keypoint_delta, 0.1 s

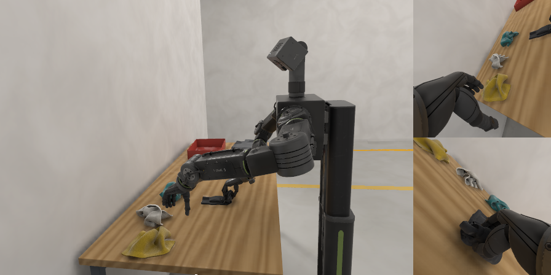R 79 645 1439, -22 98 2, -97 -22 10, 17, tips 13 24 104, 18 54 105, 3 53 105, -11 50 102, -24 50 91. L -117 454 944, -6 100 6, 68 8 -72, 66, tips 12 0 104, 18 -78 105, 4 -79 105, -11 -79 102, -23 -80 90. Base. Camera 676, -1 22 98, 100 6 0

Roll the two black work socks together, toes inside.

R479492502518499498547512496t500508498i500495499m500497499r501497500l500499500 L500500500503500497497500503t500500500i500500500m500500500r500500500l500500500
